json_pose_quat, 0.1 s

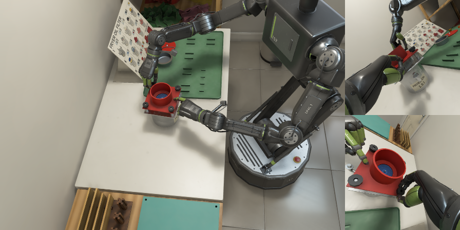R 625 -231 923, 0 -1 -100, 81 58 -1, 20, tips 15 31 124, 24 67 125, 6 66 125, -10 40 65, -21 39 59. L 551 -51 875, 29 -51 -81, -40 70 -58, 0, tips 33 -78 95, 29 -110 122, 5 -40 64, -10 -38 58, -22 -37 55. Base. Camera 823 773 2087, -15 -55 -82, -92 38 -9
{"right": {"position": [0.625, -0.231, 0.923], "rotation": [0.000, -0.458, -0.889, 0.003], "gripper": 0.020, "thumb": [0.015, 0.031, 0.124], "index": [0.024, 0.067, 0.125], "middle": [0.006, 0.066, 0.125], "ring": [-0.010, 0.040, 0.065], "little": [-0.021, 0.039, 0.059]}, "left": {"position": [0.551, -0.051, 0.875], "rotation": [0.076, -0.244, 0.920, -0.297], "gripper": 0.000, "thumb": [0.033, -0.078, 0.095], "index": [0.029, -0.110, 0.122], "middle": [0.005, -0.040, 0.064], "ring": [-0.010, -0.038, 0.058], "little": [-0.022, -0.037, 0.055]}, "base": [0.000, 0.000, 0.000]}

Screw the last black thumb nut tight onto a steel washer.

{"right": {"position": [0.624, -0.231, 0.924], "rotation": [0.001, -0.633, -0.774, 0.003], "gripper": 0.004, "thumb": [0.016, 0.049, 0.117], "index": [0.023, 0.058, 0.122], "middle": [0.006, 0.058, 0.121], "ring": [-0.010, 0.040, 0.062], "little": [-0.021, 0.039, 0.056]}, "left": {"position": [0.550, -0.050, 0.870], "rotation": [0.076, -0.244, 0.923, -0.289], "index": [0.029, -0.101, 0.124], "little": [-0.022, -0.038, 0.055]}}
